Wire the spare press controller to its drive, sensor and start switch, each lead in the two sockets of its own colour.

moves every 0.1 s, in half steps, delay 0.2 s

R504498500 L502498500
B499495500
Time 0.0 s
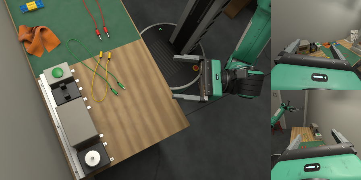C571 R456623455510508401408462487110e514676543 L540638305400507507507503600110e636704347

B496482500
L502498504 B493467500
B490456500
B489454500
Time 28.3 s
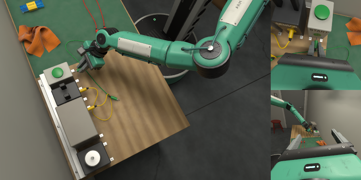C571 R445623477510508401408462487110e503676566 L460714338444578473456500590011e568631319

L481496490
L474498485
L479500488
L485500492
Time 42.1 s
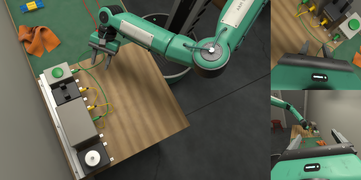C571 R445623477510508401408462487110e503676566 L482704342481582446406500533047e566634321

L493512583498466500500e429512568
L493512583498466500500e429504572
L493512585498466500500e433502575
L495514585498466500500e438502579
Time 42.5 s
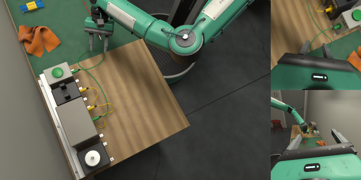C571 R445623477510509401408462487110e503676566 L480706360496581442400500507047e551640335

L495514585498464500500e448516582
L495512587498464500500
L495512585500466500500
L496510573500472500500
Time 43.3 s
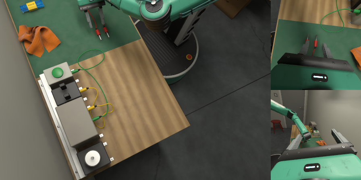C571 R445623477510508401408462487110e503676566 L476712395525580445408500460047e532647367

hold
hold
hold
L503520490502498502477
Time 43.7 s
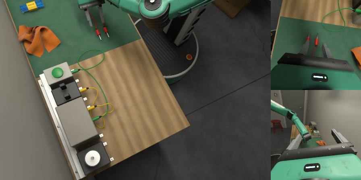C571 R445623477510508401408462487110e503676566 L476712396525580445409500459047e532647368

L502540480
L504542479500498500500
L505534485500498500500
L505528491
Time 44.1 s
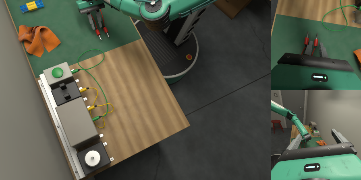C571 R445623477510508401408462487110e503676566 L476718393525580446409500458024e533649368

L505524493
L504512498
hold
L502502500500500500475
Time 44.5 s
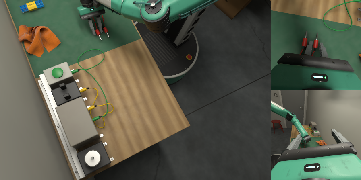C571 R445623477510508401408462487110e503676566 L476724391526580446410500457024e534652368

hold
hold
hold
hold
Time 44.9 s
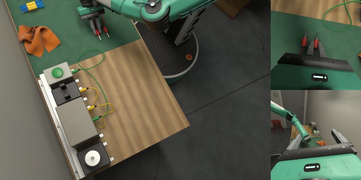C571 R445623477510508401408462487110e503676566 L476724391526580445410500457014e534652369

hold
L504476502502506500500
L504448496502514500500
L508430465500524500500
L519430434500534500500
L529446411500538500500
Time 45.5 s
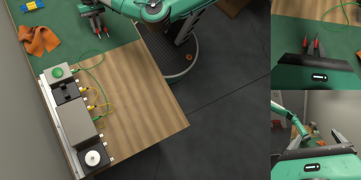C571 R445623477510508401408462487110e503676566 L476719391523580445408500462014e534649366

L534462400500536500500
L535472396500536500500
L533474396500536500500
L533476396500536500500
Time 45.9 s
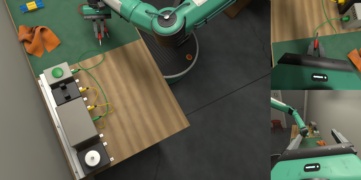C571 R445623477510508401408462487110e503676566 L481707374507580441401500488014e542639344

L534478398500536500500
L534482398500536500500
L533486396500536500500e589454432
L531494396500536500500
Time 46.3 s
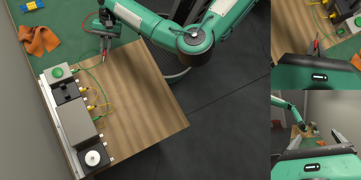C571 R445623477510508401408462487110e503676566 L488702351491580441401500515014e558629325

L529500394500536500500
L529508394500536500500
L527512395500538502500e595478464
L525514397500538502500
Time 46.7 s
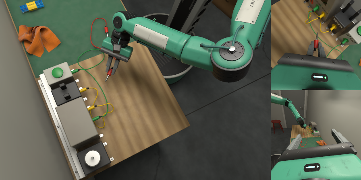C571 R445623477510508401408462487110e503676566 L494701329475580445409500541014e579621312

L527514397500536500500
L526516399500536502500e577486484
L522518399500538502500e559486490
L512526404500538500500e534492494
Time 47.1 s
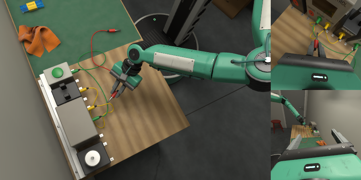C571 R445623477510508401408462487110e503676566 L499704306461580454424500564014e599617305

Re498498500 L499532416500538500500e506494499
L484534439500532502500e486508503
Re502496498 L476528466500522502500e474518505
L485520488498512500500e482518504
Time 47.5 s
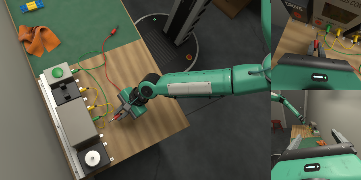C571 R445623477510508401408462487110e503676566 L502710286450580467445500583014e607615304

hold
hold
hold
hold
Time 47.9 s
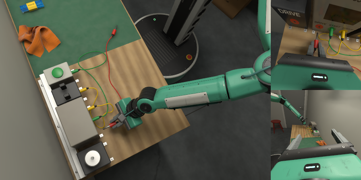C571 R445623477510509401408462487110e503676566 L498714281446579472454500589014e604618304

hold
L500500502
hold
hold
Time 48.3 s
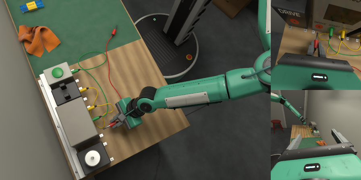C571 R445623477510509401408462487110e503676566 L498714281446579472454500589014e604618304

hold
L489496495500502502500
L479492490
L477494490500502500500
L483496492
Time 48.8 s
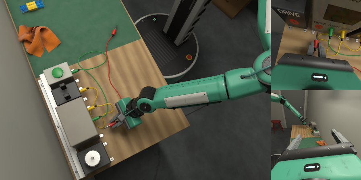C571 R445623477510508401408462487110e503676566 L497714280446579472454500589014e603618304

L487498493
L489498493
L487498495
L485498493
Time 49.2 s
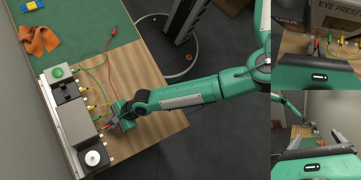C571 R445623477510509401408462487110e503676566 L492714278445579473455500589014e598617305

hold
hold
L498496498
hold
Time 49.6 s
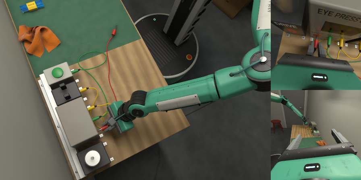C571 R445623477510508401408462487110e503676566 L490714277446580473455500589014e596618306

hold
L491498495
L483498492
L479498490
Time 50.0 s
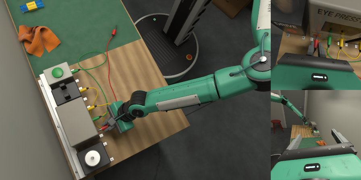C571 R445623477510508401408462487110e503676566 L490714277446580473455500589014e596617306

L479498490
L475498489
L472498487
hold
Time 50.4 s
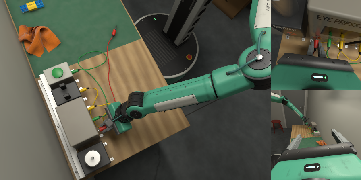C571 R445623477510508401408462487110e503676565 L488714276446580473455500589014e592618307

L487498493
hold
hold
L496498498
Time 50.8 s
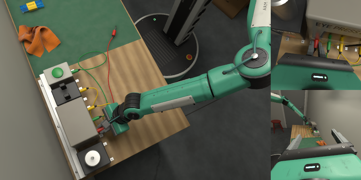C571 R445623477510508401408462487110e503676565 L486714275447580473455500589014e591618307

L502498502
L502498504
hold
L500498504500500502500
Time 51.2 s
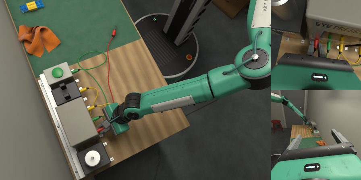C571 R445623477510509401408462487110e503676566 L486714275446580473455500589014e591618307

hold
L502498502500500502516
hold
hold
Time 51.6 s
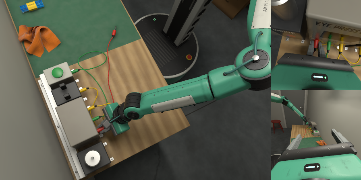C571 R445623477510509401408462487110e503676566 L486714275446580473455500589016e592618307

L502498502
L502498502
hold
hold
hold
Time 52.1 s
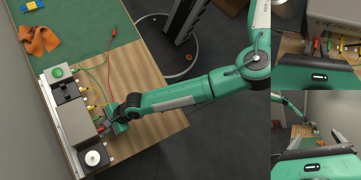C571 R445623477510508401408462487110e503676566 L486714276445579473455499589030e592618307

hold
L504498500
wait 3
L518480514500502500500
L532462533500508500504
L535456563500526500500e553476486
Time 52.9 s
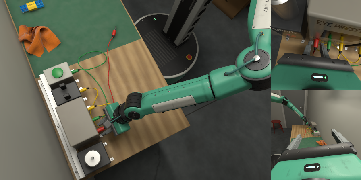C571 R445623477510508401408462487110e503676566 L487713276446579473455499589030e594617306

L527464590500544500506e553480490
L515476601500554500500e532482495
L505486602502556500503
L499494603502556500500
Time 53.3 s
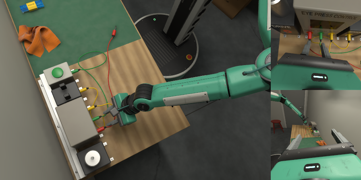C571 R445623477510508401408462487110e503676566 L493706288442579483471500596037e604614304

L498490601502556502503
L501492602502558502500
L504494600500558500500
L504496600500558500500
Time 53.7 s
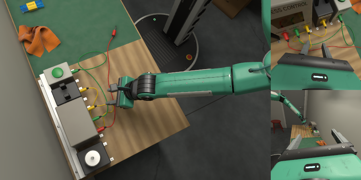C571 R445623477510508401408462487110e503676566 L492704309440579508512500599043e606613304

L502498598500558500504
L502502598500558502500
L504504598502556502500
L506508596502556500500
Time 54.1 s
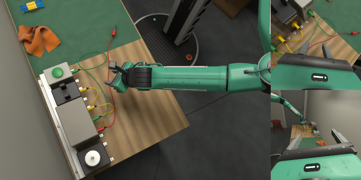C571 R445623477510509401408462487110e503676565 L493703330448580532552500585047e605620304

L508510594500556500500e451522513
L508514592500556500500e445520516
L508514592500556500500
L507514590500556502500
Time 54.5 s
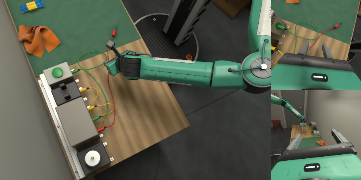C571 R445623477510509401408462487110e503676566 L494706354468579552585500552047e594627307

L507514590500556502500
L509516590500556500500
L509514586500554500500
L509512571500546500500
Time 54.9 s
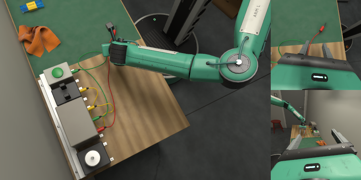C571 R445623477510509401408462487110e503676566 L495709373492579560599501513047e579632313

L508508554500536500500
L505504530500520500500
hold
hold
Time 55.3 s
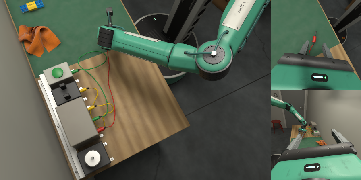C571 R445623477510508401408462487110e503676566 L496712387511579560598500481047e569635319

hold
L499518510500498500477e491506509
L498540520e486516516
L498544520500498500500
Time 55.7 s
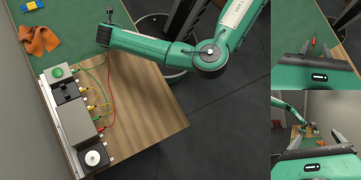C571 R445623477510508401408462487110e503676566 L496712388512579560598500480047e569635319

L499536514
L503528510
L505524508
L504514504
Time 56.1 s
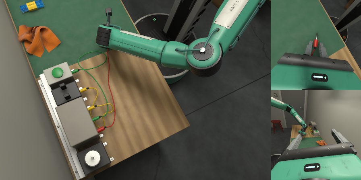C571 R445623477510508401408462487110e503676566 L495721392511579560598500482024e566641323

hold
L502502500500500500475
hold
hold
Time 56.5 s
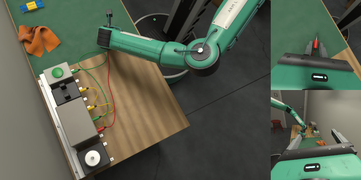C571 R445623477510508401408462487110e503676566 L495723392511579560598500482024e566641324

hold
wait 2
L503476492500492500500
L504452479500482500500
L505434453500470500500
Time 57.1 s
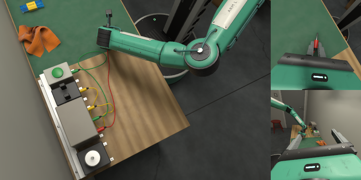C571 R445623477510508401408462487110e503676566 L495723392511579560598500482014e567641323

L511434429500460500500
L513446410500452500500
L518462402500450500500e586464457
L519474397500450500500e585470465
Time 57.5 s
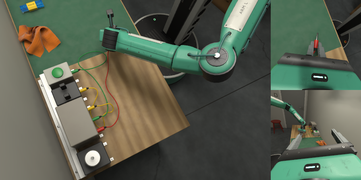C571 R445623477510508401408462487110e503676565 L496710380495579560600500507014e581632313

L519476395500450500500e585474471
L521476393500450500500e582478477
L521476393500452500500e579476482
L521478393500452500500e573476486
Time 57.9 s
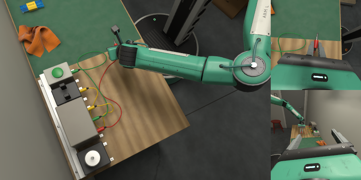C571 R445623477510508401408462487110e503676565 L500705358473579555590500544014e600625306

L521484393500450500500e569480491
L521490391500450500500e558478494
L519494389500450500500
L516500388500450500500
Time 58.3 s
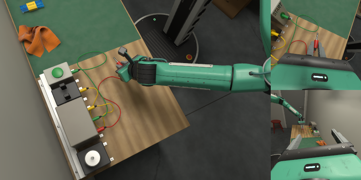C571 R445623477510508401408462487110e503676566 L504701335455579542568500573014e615620303

L516506388498450500500
L516510388498450500500
L518514387498450500500
L518514385498450500500
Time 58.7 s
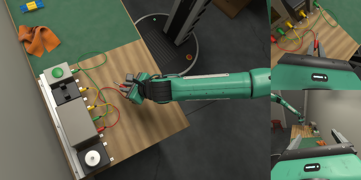C571 R445623477510508401408462487110e503676566 L508701310443579523537500593014e623618303

L518514387498450500500e496484498
L516514388498450500500
L512516388500448500500
L505524395500448500500
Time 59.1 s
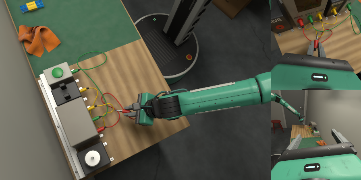C571 R445623477510509401408462487110e503676566 L511704289439579503505500600014e625617303

L494530408498450500500e448512499
L483532433498458500500e444518502
L478532462498468500500e446520504
L484518484498484500500
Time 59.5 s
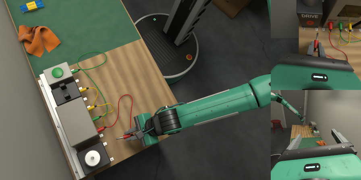C571 R445623477510509401408462487110e503676566 L512709266442579481468499595014e618616303

hold
hold
L500498504
hold
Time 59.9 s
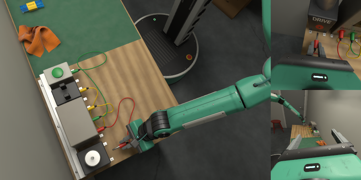C571 R445623477510509401408462487110e503676565 L508714260445579472454500589014e611619303

hold
hold
L490498499500498500500
L477496494500496498500
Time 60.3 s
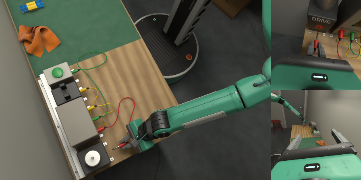C571 R445623477510509401408462487110e503676566 L508714261445579472454500589014e611619303

L473498493
L481498492
L487498493
L489496495
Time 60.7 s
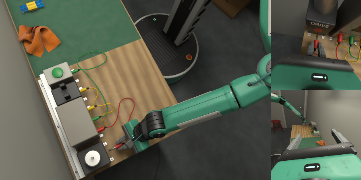C571 R445623477510509401408462487110e503676566 L503714259446579471453500588014e606620304

L487498493
L483500494
L490498497
hold
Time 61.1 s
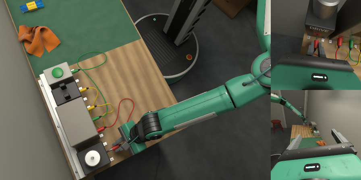C571 R445623477510509401408462487110e503676566 L501714258446579471453500588014e603621305

hold
hold
L494498497
L485498493
